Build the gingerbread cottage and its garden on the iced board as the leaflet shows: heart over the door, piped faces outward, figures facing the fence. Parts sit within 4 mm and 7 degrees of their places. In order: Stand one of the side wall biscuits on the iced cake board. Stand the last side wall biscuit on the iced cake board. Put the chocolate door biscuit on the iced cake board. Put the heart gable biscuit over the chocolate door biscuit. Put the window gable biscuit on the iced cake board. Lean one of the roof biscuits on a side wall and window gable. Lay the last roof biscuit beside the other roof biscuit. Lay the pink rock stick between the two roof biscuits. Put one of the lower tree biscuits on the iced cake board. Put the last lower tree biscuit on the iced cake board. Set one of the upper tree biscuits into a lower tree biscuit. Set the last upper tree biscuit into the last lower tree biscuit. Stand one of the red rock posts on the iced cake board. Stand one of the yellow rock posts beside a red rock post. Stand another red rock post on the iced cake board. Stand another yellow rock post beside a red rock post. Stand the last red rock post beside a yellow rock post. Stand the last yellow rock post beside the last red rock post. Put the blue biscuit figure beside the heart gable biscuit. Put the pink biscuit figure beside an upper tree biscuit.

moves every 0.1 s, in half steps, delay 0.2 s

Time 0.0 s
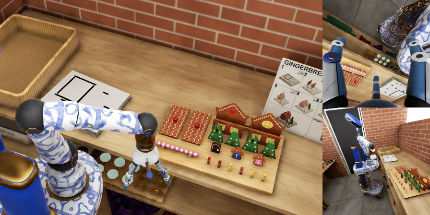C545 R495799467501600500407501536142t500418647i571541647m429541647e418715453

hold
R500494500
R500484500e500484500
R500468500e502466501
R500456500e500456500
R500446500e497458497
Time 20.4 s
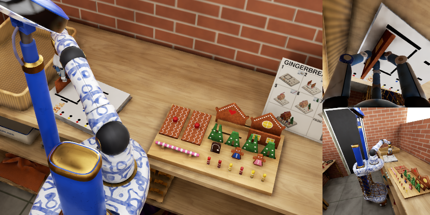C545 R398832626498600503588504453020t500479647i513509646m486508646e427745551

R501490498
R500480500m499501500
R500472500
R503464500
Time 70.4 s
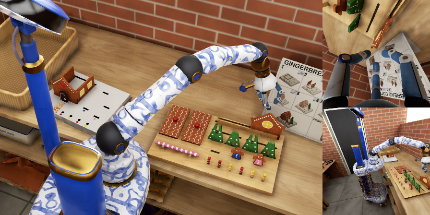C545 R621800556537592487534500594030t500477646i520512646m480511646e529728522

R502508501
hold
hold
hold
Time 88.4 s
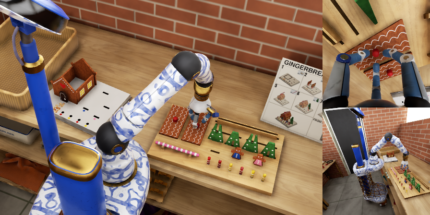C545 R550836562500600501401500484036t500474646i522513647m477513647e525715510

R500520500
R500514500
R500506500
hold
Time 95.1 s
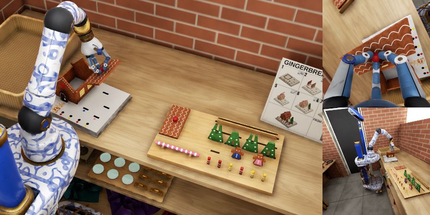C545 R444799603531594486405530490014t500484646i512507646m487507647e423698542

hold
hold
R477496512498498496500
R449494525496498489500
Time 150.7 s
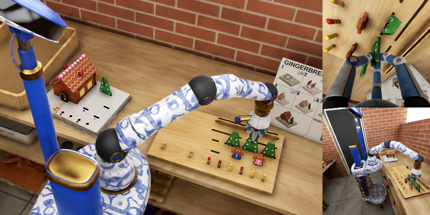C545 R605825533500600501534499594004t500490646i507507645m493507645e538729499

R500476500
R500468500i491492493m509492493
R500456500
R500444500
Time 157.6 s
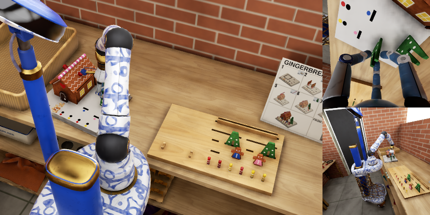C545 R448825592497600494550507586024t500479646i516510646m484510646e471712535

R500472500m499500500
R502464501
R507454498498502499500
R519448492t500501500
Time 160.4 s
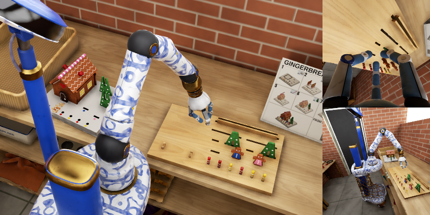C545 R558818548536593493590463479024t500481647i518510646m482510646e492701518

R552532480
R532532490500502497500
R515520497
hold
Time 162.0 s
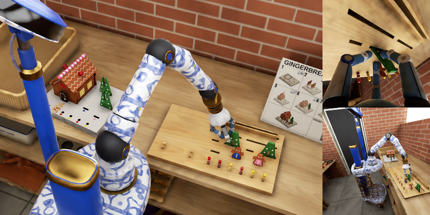C545 R579835541540590485585457469024t500481647i518510646m482510646e505717528

hold
hold
Rt500503500i498499500m502499500
R500500500t500505500i493497500m507497500
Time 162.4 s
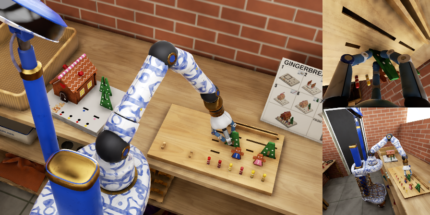C545 R581838541540590486585457469024t500481647i518510646m482510646e507719529

Rt500505500i492496500m508496500
Rt500505500i496498500m504498500
Rt500505500i496498500m504498500
Rt500503498i497498498m503498498
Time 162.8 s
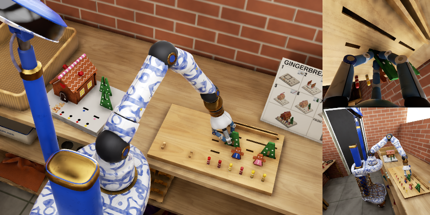C545 R581838541540590486585457469012t500485647i512507647m488507646e507719529

Rt500505497i492495496m508495496
Rt500508495i488493492m512493492
R500498500t500508496i488494493m512494493
R500492500
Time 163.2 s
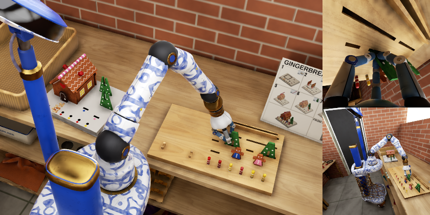C545 R581838541540590486585457469007t500489645i510505646m490505646e507719529

R500484500
R500476500
R497470500
R485462506500498500500t500506497
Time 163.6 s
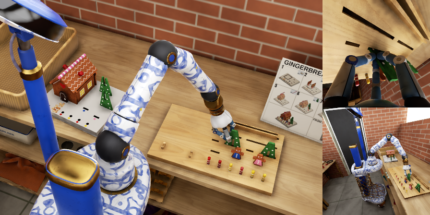C545 R581836541540590486585457469005t500490645i510505645m490505645e507718528

R467458515498496499500e471468484
R447458527500492500500e459462487
R428460534499486502500e448460488
R414464539499478502500
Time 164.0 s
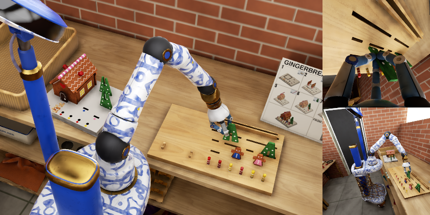C545 R576827543541590487585457471005t500490645i510505645m490505645e503712525

R408470541500472503500
R405474544500470503500
R405476544499470504500
R404478546497468503500i488496493m512496493
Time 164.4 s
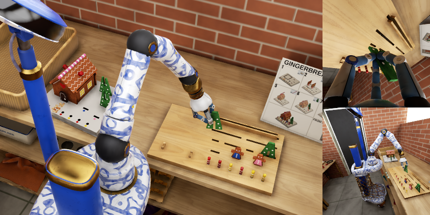C545 R557820552542591494590458486005t500490645i510505645m490505645e490703522

R405480544499468502500
R405480544500468503500
R405480544499468504500
R407482545499468504500
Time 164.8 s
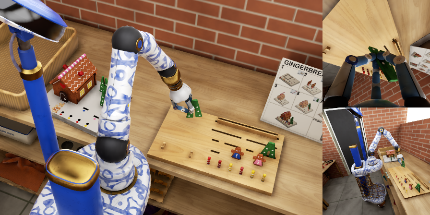C545 R536815563541591504591459508005t500490645i510505645m491505645e479698518

R407482545499468504500
R404480546497468503500
R404480546499468502500
R407482545500468503500
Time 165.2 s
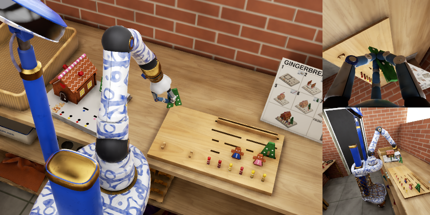C545 R515811573537592513587461531005t500490645i510505645m491505645e472694513

R407482545499468504500
R407480545499468504500
R405480544497468503500
R404480546499468502500
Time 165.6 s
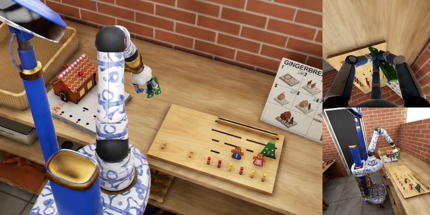C545 R494807583531593520578463551005t500490645i510505645m491505645e467693512

R404482546499468502500
R407482545499468502500
R405484547499468504500e494512521
R405488547499470504500e491516526
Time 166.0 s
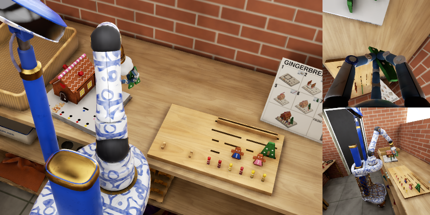C545 R473803594525593525563464569005t500490645i510505645m491505645e463694513

R408494546499474502500e483522530
R412502542500482500500
R424512536502488501500t500505498i487496493m513496493
R450524524
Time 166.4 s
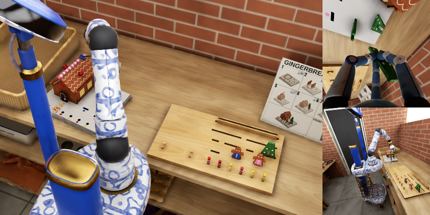C545 R452801604519594528548466581005t500490645i510505645m491505645e460698519

R474530513
R489520504
R497508500
hold
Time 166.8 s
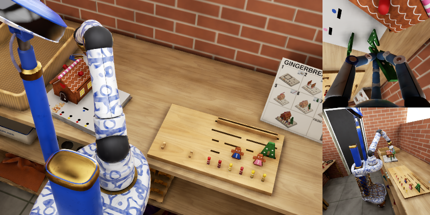C545 R442806609517594529545466583005t500490645i509505645m491505645e455703525

hold
R503498500499500504500
R504498501498500506500
R503500503497502507500
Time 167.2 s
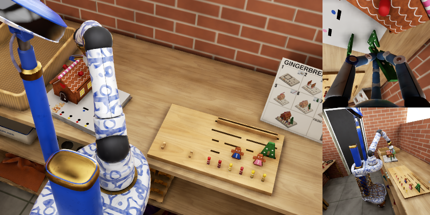C545 R442807609517594530545466582005t500490645i509505645m491505645e455704525

R502502501497502507500
R502506501i486496493
R501510498
R498514499t500504498
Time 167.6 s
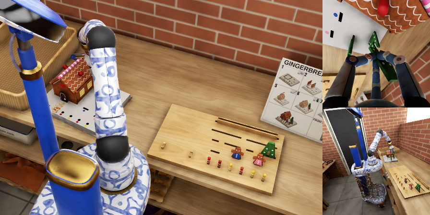C545 R443807609512595527548470583005t500490645i509505645m491505645e458704526

R500516500m513496493
R500522500i486496492
R501528498
R500530500
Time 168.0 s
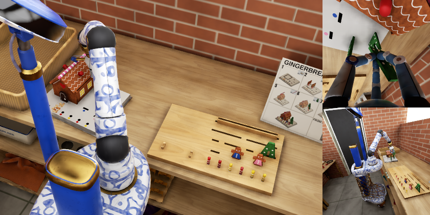C545 R443810609512595527548470583005t500491645i509505645m491505645e457705527

R500530500
R498530499
R500526500
R501518498
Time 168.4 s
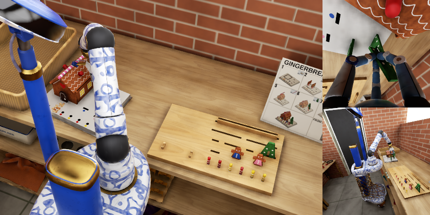C545 R443817609512595527548470583005t500491645i509505645m491505645e456708530

R501512498
R500510500
R500510500
hold
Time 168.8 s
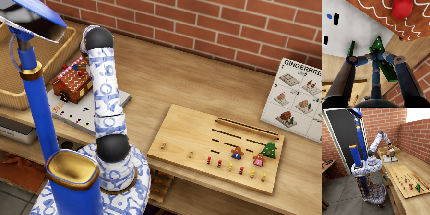C545 R443821609512595527548470583005t500491645i509505645m491505645e455709532

hold
hold
R500506500m514496493
R500514500
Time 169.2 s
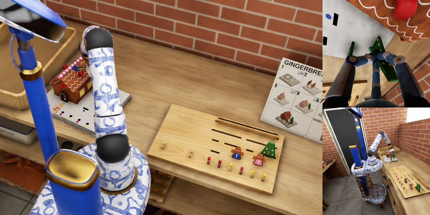C545 R443822609512595527548470583005t500491645i509505645m491505645e455710532

R500522500
R500526500m514496492
R500528500
R500528500
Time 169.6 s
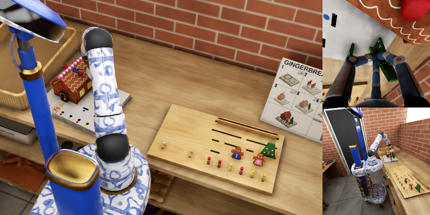C545 R443826609512595527548470583005t500491645i509505645m491505645e454712533

R501526498
R501520498
R500514500t500503498
R500510500
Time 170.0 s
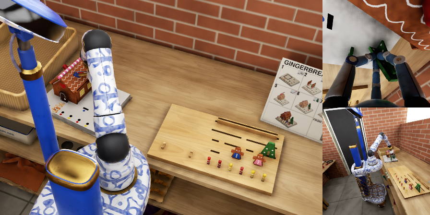C545 R443832609512595527548470583005t500491645i509505645m491505645e453715536

Ri485496492
hold
Ri486497492
hold
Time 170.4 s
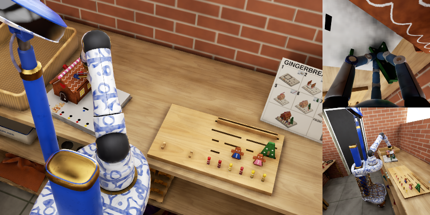C545 R443834609512595527548470583005t500490645i509505645m491505645e452716537

Rt500502499i489497495m510497495
Rt500501499i496499498m504499498
Rt500499500i501500500m499500500
Rt500499500i501501500m499501500
Rt500498500i501501500m499501500
Rt500497500i501502500m498501500
Rt500496500i503502500m497502500
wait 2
Rt500497501i502502500m498502500
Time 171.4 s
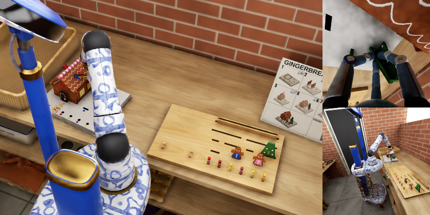C545 R443834609512595527548470583011t500487645i512507646m488506645e452716537

Ri502502501m498502501
R498492496t500497502
R496482492t500498501m498501501
R494474488
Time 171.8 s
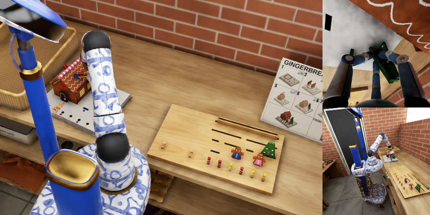C545 R443834609512595527548470583018t500483645i515509646m485508645e452716537

R493468487t500499500
R491456482
R490442477t500499500i502501500m499501500
R494428467t500499500
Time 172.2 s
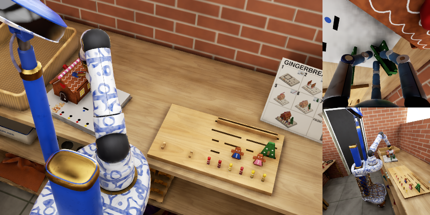C545 R441828607512595528548470583021t500482646i516509647m484509646e452712533

R504420457498504499500
R533426450498508499500
R563442445500512500500
R583464449501518498500
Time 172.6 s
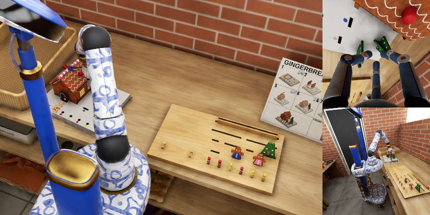C545 R440814600512595528548470582024t500480646i517510647m483510646e454702523

R595482453500524497500
R597494457500526497500
R600500460500526497500
R601504461500526497500
